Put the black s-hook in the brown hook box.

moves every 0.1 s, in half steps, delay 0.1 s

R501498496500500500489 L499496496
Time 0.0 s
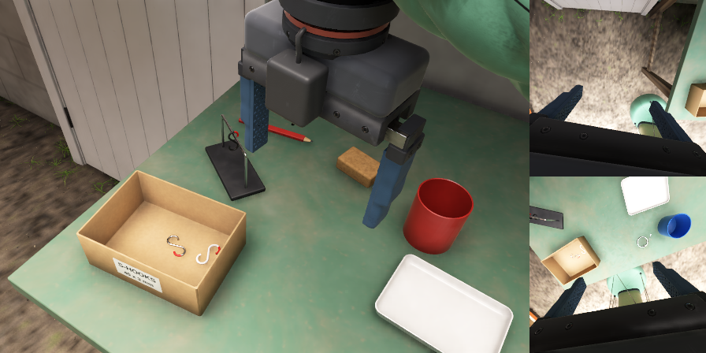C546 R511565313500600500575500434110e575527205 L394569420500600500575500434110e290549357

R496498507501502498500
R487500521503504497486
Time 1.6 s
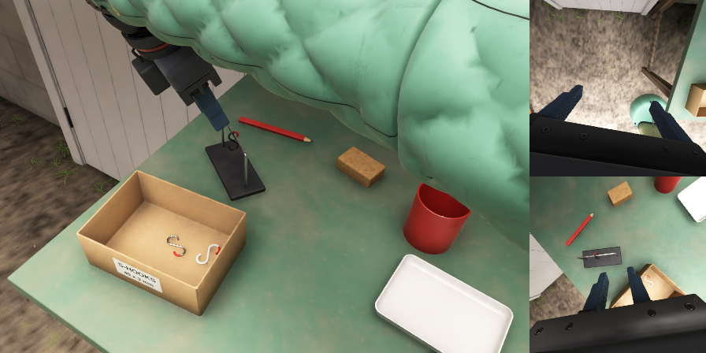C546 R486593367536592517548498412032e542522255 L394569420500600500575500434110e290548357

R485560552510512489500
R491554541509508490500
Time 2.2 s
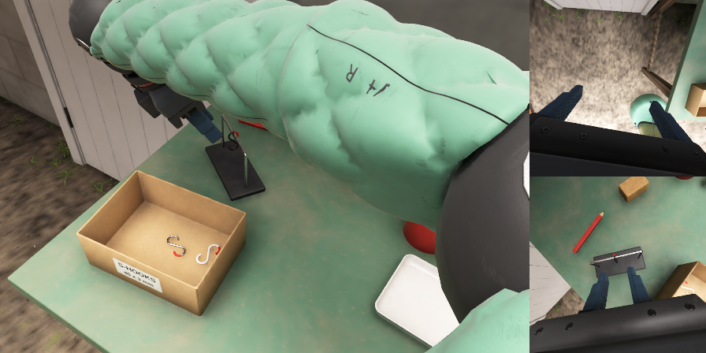C546 R484610380546587520540500408032e531530269 L394569420500600500575500434110e290548357

hold
hold
hold
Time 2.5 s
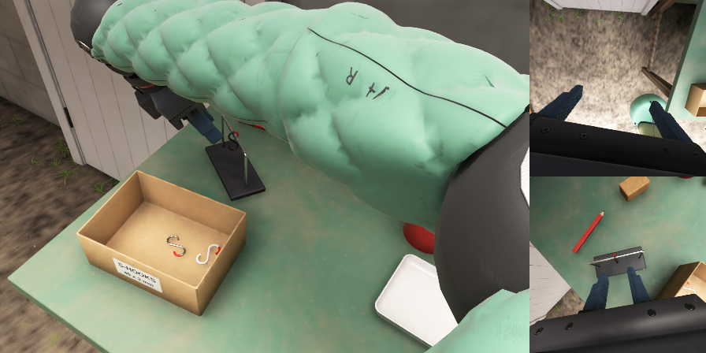C546 R484610380546587520540500408032e531530270 L394569420500600500575500434110e290548357

hold
R502496494
R502494494
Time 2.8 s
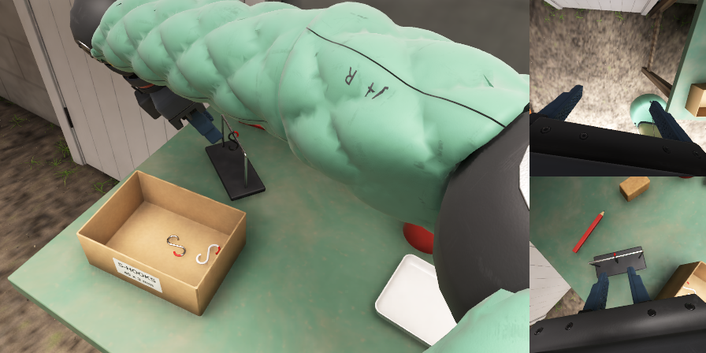C546 R484610380546587520540500408032e531530270 L394569420500600500575500434110e290548357

L499496496
hold
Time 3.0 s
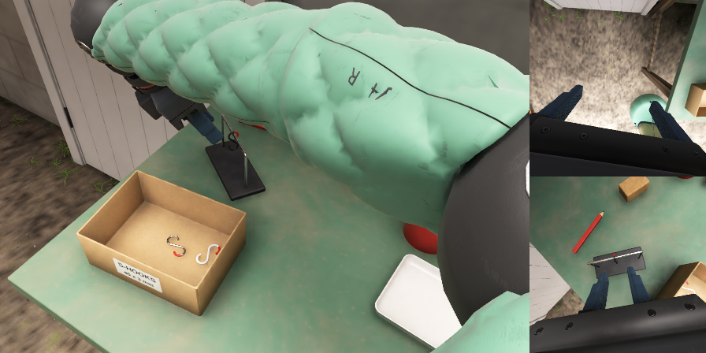C546 R484610380546587520540500408032e532530269 L394569420500600500575500434110e290548357

hold
R508512503
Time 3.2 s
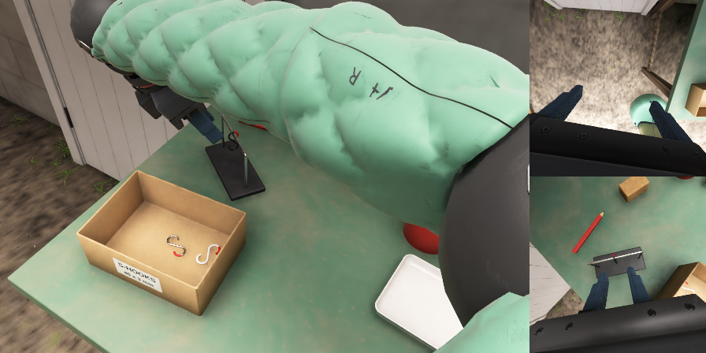C546 R484610380546587520540500408032e532530269 L394569420500600500575500434110e290548357

R515526507
R520538509
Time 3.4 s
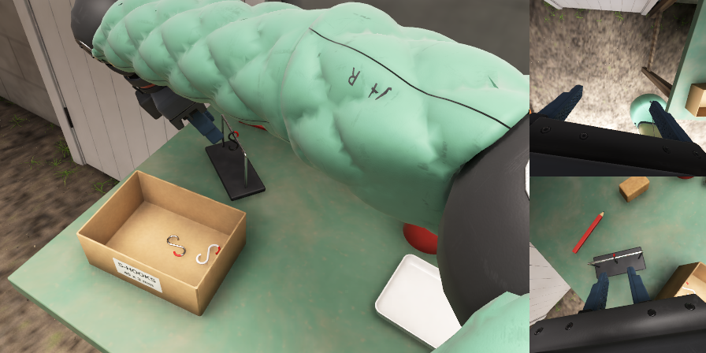C546 R485611380546587520540500408032e532531269 L394569420500600500575500434110e290548357

R522540509
R521536507502498501500
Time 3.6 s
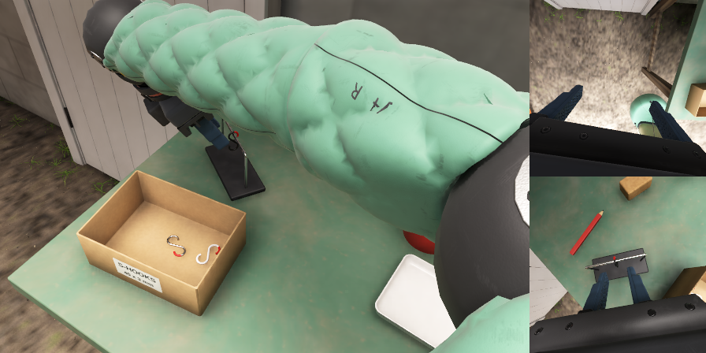C546 R487615382546587520540500408032e533533270 L394569420500600500575500434110e290548357

R516528503
R512518502
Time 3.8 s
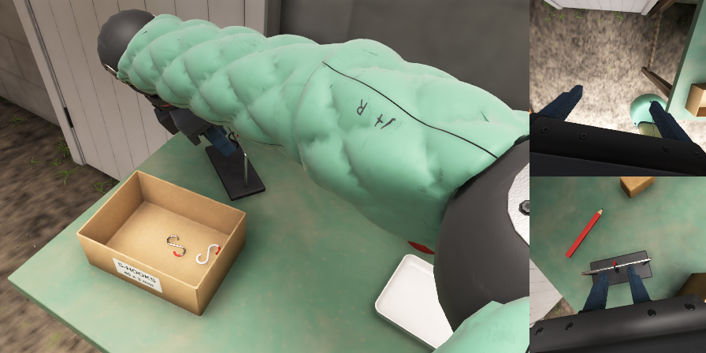C546 R489620383545587520540500409032e534536271 L394569420500600500575500434110e290548357

R508510501
R504504499
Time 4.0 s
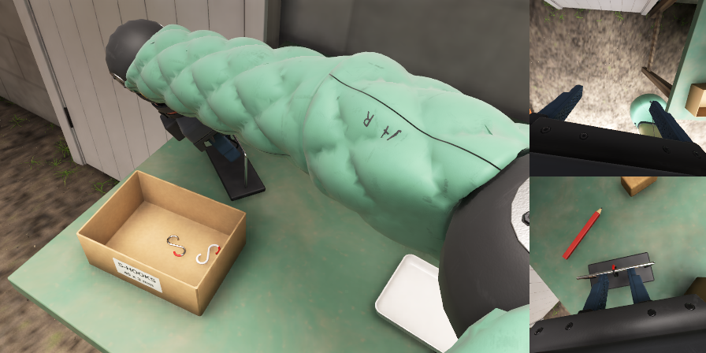C546 R491622383545587521541500409032e534537271 L394569420500600500575500434110e290549356

R501500498
hold
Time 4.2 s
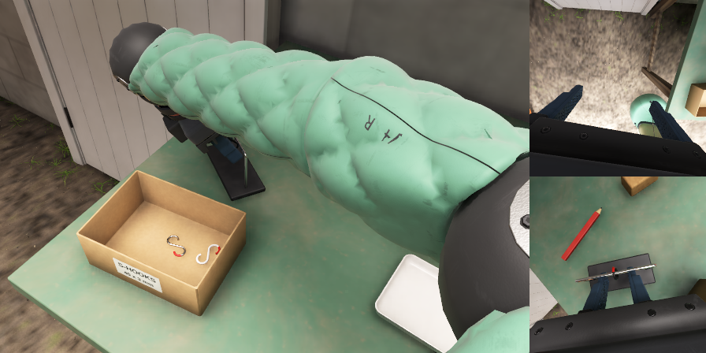C546 R491623383545587521541500409032e535538271 L394569420500600500575500434110e290549356

R499496497500500500468
hold
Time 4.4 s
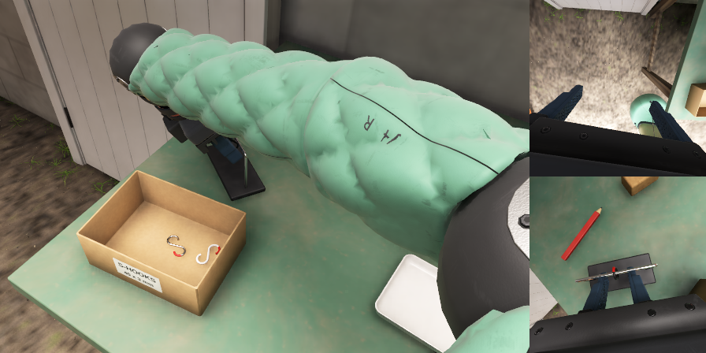C546 R491623383545587521541500409032e535538271 L394569420500600500575500434110e290549357

hold
R501498496
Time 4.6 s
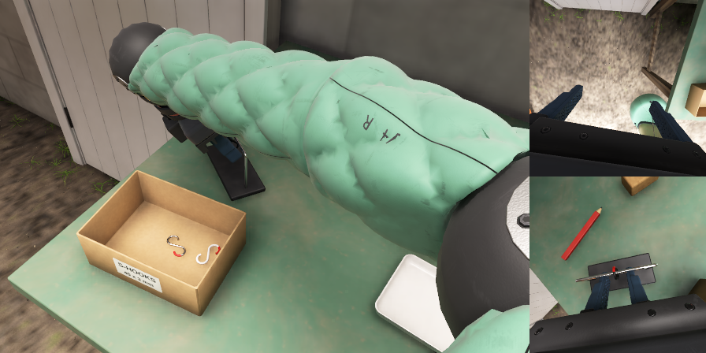C546 R491623383545587521541500409017e535538271 L394569420500600500575500434110e290548357

hold
hold
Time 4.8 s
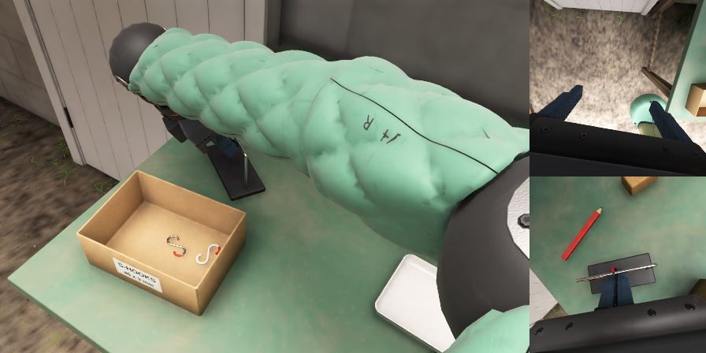C546 R491623383545587521541500409003e535538271 L394569420500600500575500434110e290548357

R501494498
R501488498
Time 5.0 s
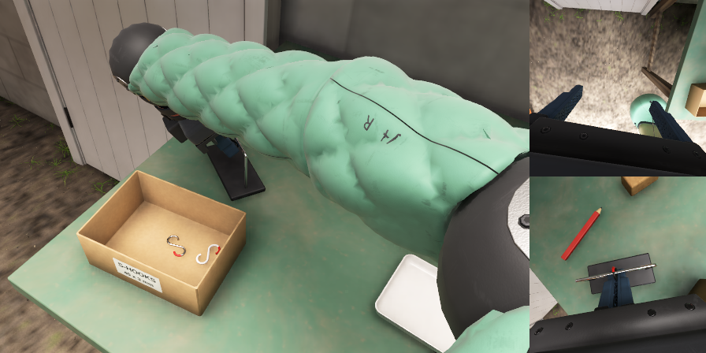C546 R491623383545587521541500409003e535538271 L394569420500600500575500434110e290548357

R499484496e487498508
R496484494e486498510
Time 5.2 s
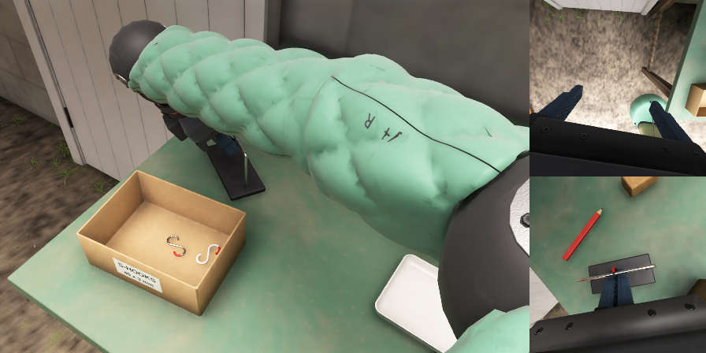C546 R491622383545587521541500409003e535538271 L394569420500600500575500434110e290548357

R492486493
R492488493
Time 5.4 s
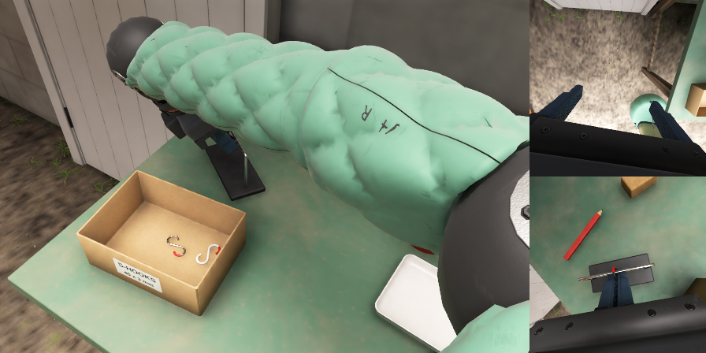C546 R490621383545587521541500409003e534536271 L394569420500600500575500434110e290549357

R490490492
R486488491
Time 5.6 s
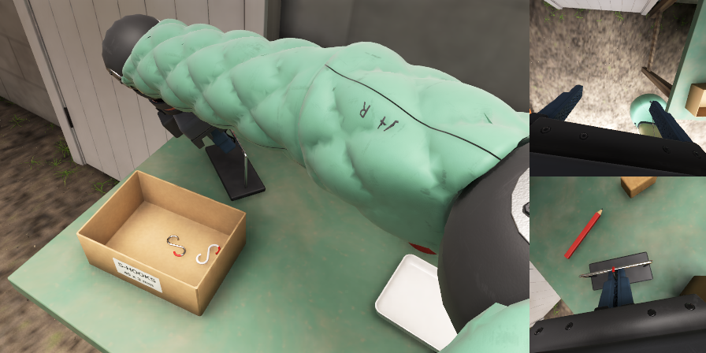C546 R489620383545587521541500409002e534535271 L394569420500600500575500434110e290548357

R482484490
R480476489
